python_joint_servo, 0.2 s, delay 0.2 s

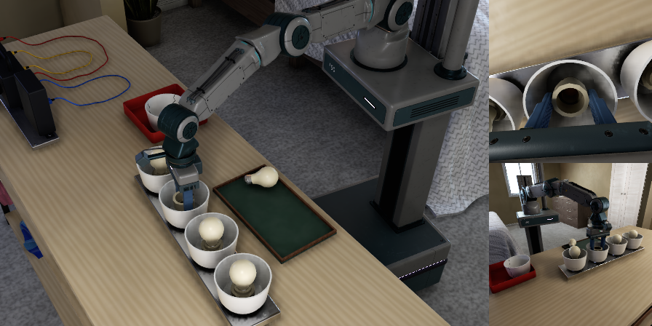R joints -14 78 15 32 -15 70 -155, 749 222 85, 1 0 -100, -4 -100 0, 51. Torso joints 592. Camera 1050 1220 1087, -32 -69 -65, -91 42 0
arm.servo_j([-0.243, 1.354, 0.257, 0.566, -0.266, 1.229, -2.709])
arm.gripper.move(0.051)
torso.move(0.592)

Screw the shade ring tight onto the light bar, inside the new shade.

arm.servo_j([-0.241, 1.336, 0.252, 0.608, -0.264, 1.204, -2.659])
arm.gripper.move(0.046)
